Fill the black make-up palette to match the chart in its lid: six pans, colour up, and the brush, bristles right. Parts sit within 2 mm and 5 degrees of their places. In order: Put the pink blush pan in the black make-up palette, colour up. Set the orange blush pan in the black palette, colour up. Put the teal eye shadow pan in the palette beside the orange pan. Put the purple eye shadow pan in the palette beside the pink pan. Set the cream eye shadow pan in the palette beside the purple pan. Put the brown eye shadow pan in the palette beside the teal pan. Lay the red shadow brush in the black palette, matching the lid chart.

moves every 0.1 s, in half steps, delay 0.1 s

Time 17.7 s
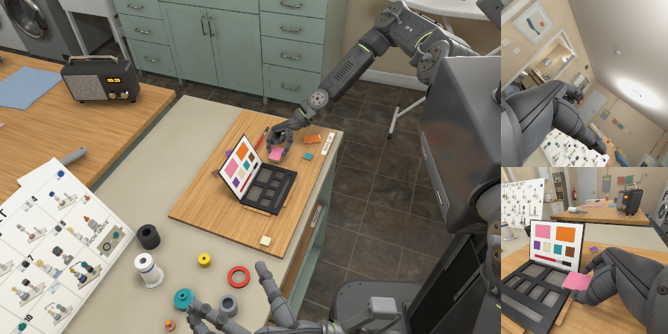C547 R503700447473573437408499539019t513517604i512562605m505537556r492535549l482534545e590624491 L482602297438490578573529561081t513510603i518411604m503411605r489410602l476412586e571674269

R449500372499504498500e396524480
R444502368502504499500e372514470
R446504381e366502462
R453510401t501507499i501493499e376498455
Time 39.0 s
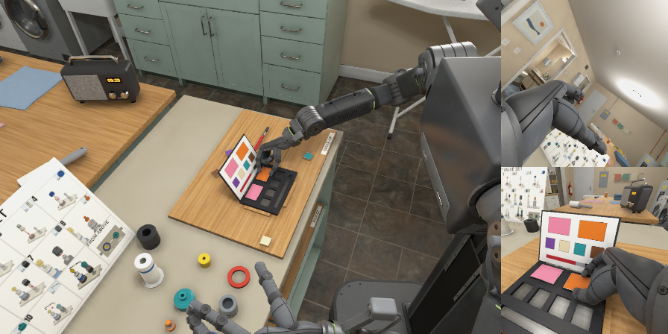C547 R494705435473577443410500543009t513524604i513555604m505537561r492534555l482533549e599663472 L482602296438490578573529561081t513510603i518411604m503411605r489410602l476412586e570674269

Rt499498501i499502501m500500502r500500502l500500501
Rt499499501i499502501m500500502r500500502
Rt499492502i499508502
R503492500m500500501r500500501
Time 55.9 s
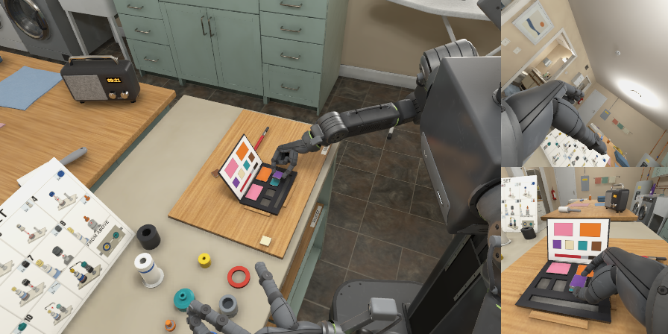C547 R502700423464574443415500553011t512523604i512557605m506537553r492536547l482535543e610672459 L482602296438490578573529561081t513510603i518411604m503411605r489410602l476412586e570674269

R448510402498474501500
R460520433500482500500
R470526465
R482522485
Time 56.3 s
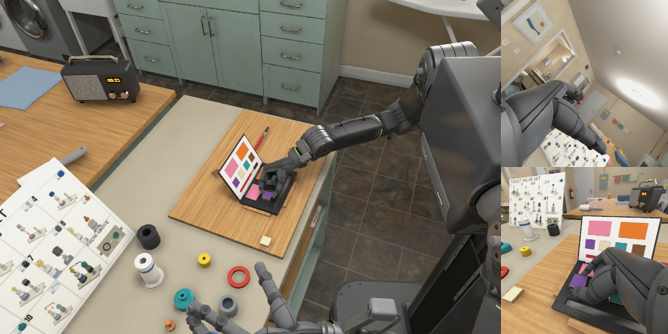C547 R494703410471574439410500543011t512523604i512557605m506537553r492536547l482535543e599677455 L482602296438490578573529561081t513510603i518411604m503411605r489410602l476412586e570674269

hold
R499504498t501506499i501494499
Rt501504499i501496499m500500501r500499501l501499501
Rm500500502r500499502l501499502
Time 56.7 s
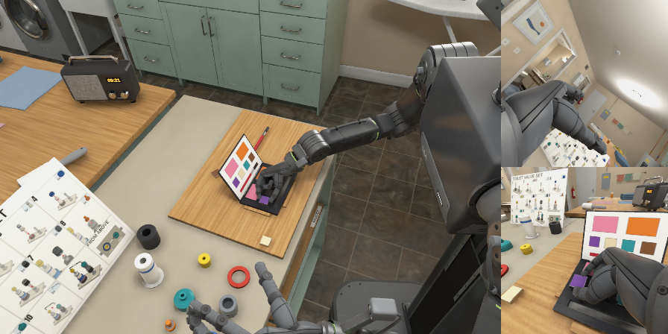C547 R493705409471574439409500543012t513523604i512558606m506537553r492536547l482535543e598677454 L482602296438490578573529561081t513510603i518411604m503411605r489410602l476412586e570674269

Rt500505499m500500503r500499503
R504500502l500499502
R508502504500506500500
R509504506
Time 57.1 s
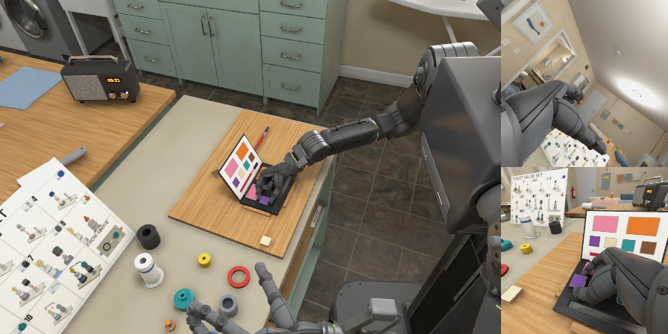C547 R494705410471574439410500543012t513523604i513558605m506537556r492535550l482534545e598677454 L482602296438490578573529561081t513510603i518411604m503411605r489410602l476412586e570674269

R507504503500506500500
hold
hold
hold
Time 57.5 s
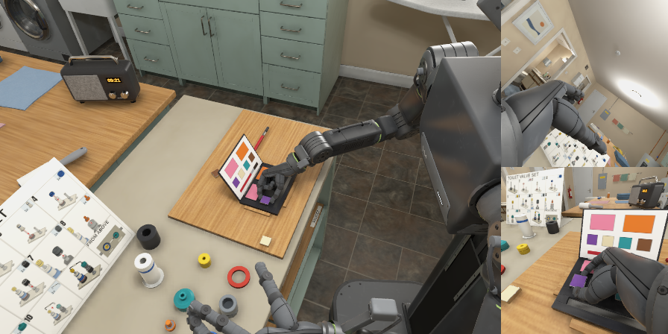C547 R494706410469574440411500546012t513523604i513558605m506537556r492535550l482534546e599678452 L482602296438490578573529561081t513510603i518411604m503411605r489410602l476412586e570674269

Rt500504499i500496499
Rt500501500i500499500
Rt500499500i500501500
Rt500498500i500501500
Rt500498500i500502500
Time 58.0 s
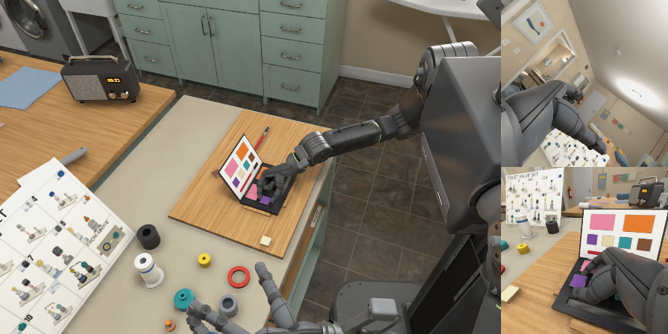C547 R494706410469574440411500546014t512522604i513559606m506537556r492535550l482534546e599678452 L482602296438490578573529561081t513510603i518411604m503411605r489410602l476412586e570674269

Rt500498500i500502500
Rt500498500m500500501r500500501l500500501
Rt500498500m500499503r500500502l500499502
Rm500499504
R501496502m500500504r500500502l501499502
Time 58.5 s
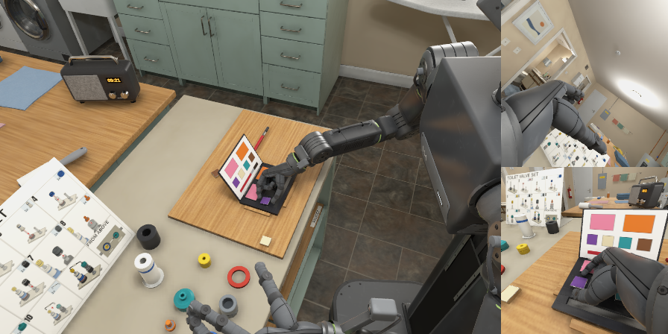C547 R494706410469574440411500546017t512519604i513561606m506536559r492535552l482533547e599678452 L482602296438490578573529561081t513510603i518411604m503411605r489410602l476412586e570674269

R498494501t500499500i500499500
R492494506m499500502r500500502l500500501
R486494508l500500501
R489490508l500500501
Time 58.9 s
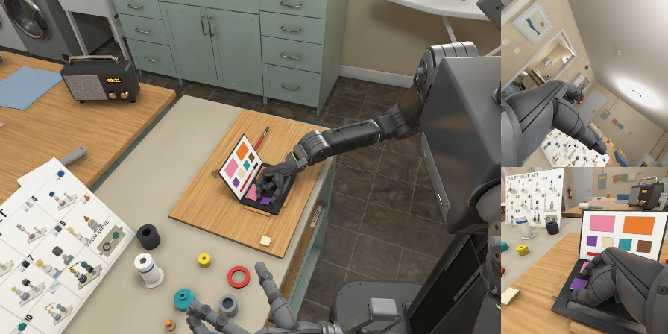C547 R493705411469574440411500546017t512518604i513560606m505536562r492535554l482532549e598678453 L482602296438490578573529561081t513510603i518411604m503411605r489410602l476412586e570674269

R499482508t500499500i500501500r500499501l500500501
R516472508
R530466511
R526472509r500500501
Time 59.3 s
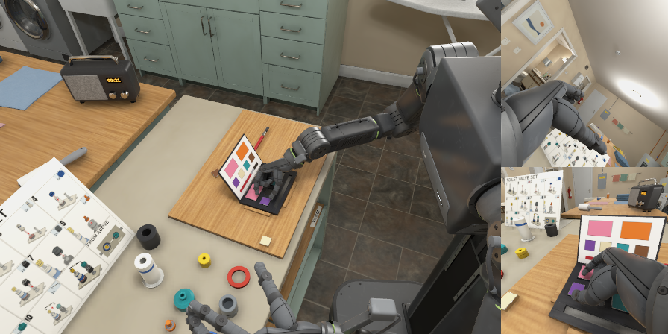C547 R494701412469574440411500546019t512518604i513561606m505536562r492534555l482532550e599677455 L482602296438490578573529561081t513510603i518411604m503411605r489410602l476412586e570674269

hold
hold
hold
hold
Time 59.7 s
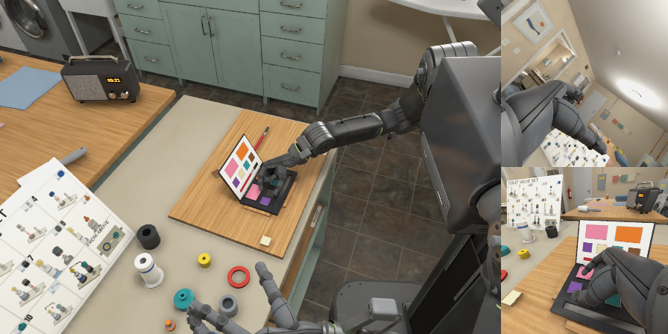C547 R496699413469574440411500546019t512518604i513561606m505536562r492534556l482532550e600676456 L482602296438490578573529561081t513510603i518411604m503411605r489410602l476412586e570674269

R503498500
R502494489t501495500i500504500
R501490467500498500500
R500486434500496500500
R499484401502492499500e467532443
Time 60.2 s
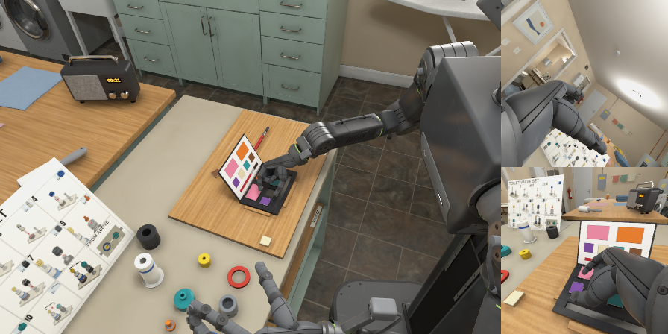C547 R496699410469574440411500545024t513514604i513565606m505536562r492534556l482532550e599678453 L482602296438490578573529561081t513510603i518411604m503411605r489410602l476412586e570674269

R496488380503490498500e458536429
R494492377504490499500e456534423
R494506394503492500500e465526429
R494522421
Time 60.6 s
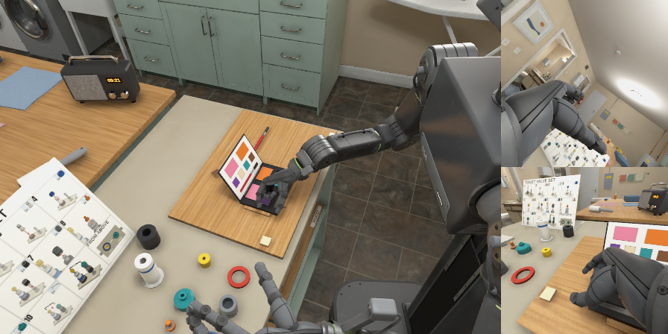C547 R495697390473575440409500541025t513513604i513565606m505536562r492534556l482532550e592684441 L482602296438490578573529561081t513510603i518411604m503411605r489410602l476412586e570674269

R497526453500496500500
R499518478
hold
R502502499
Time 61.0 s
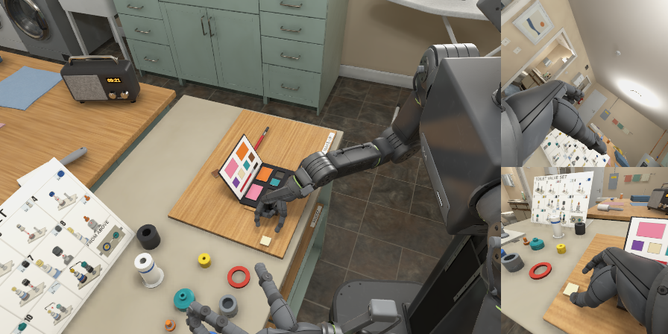C547 R494701382474575439408500539025t513513604i513565606m505536562r492534556l482532550e591685436 L482602296438490578573529561081t513510603i518411604m503411605r489410602l476412586e570674269

hold
hold
R500510493t500503500i500497500
R497520485500502500500t500504500i500496499
R495528479t500509499i501491498m500500498r500500498l500501499
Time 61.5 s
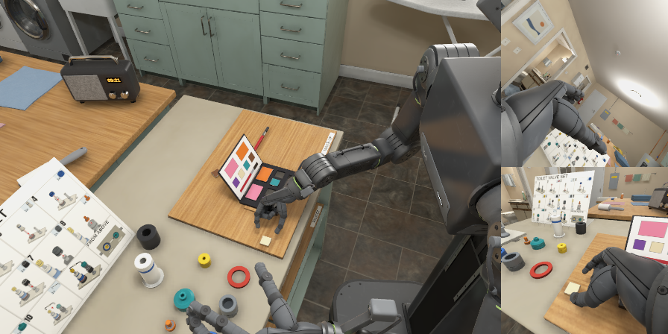C547 R493702381474575439408500538024t513514604i513564606m505536562r492534556l482532550e591685435 L482602296438490578573529561081t513510603i518411604m503411605r489410602l476412586e570674269

R493532480t500501500i500498500m501500500r499500500l500500501
R497530485i500502500m500500501l500500501
R499526491i499504501r500500501
R500516497
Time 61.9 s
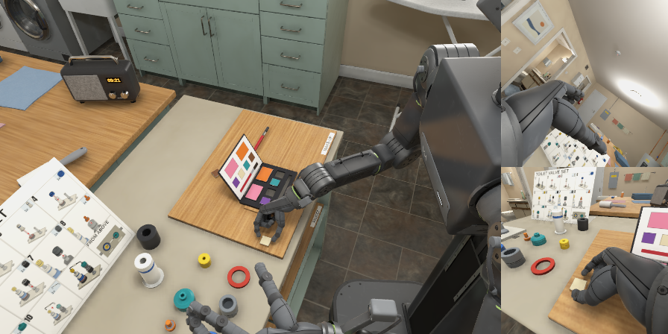C547 R492707378474575440408500539019t513517604i513562605m505536562r491534555l482533550e591686431 L482602296438490578573529561081t513510603i518411604m503411605r489410602l476412586e570674269

R502508499
hold
R503502500
Rt499505500i500495500
hold
